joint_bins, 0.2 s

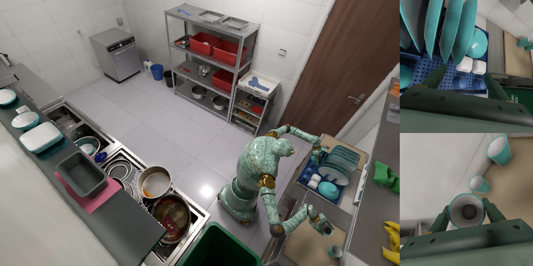R joints 87 76 -78 128 54 -87 -27, 561 -392 999, 80 -29 -52, -59 -50 -63, 72. L joints 62 57 -42 107 107 -79 -141, 569 233 963, 42 -54 -73, -44 -82 35, 88. Torso joints 253. Base. Camera -202 -1011 2499, -19 62 -76, 95 30 1

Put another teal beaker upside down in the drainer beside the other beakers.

113 139 125 138 69 172 134 143 122 122 131 136 124 142 130 203 128 128 128 128
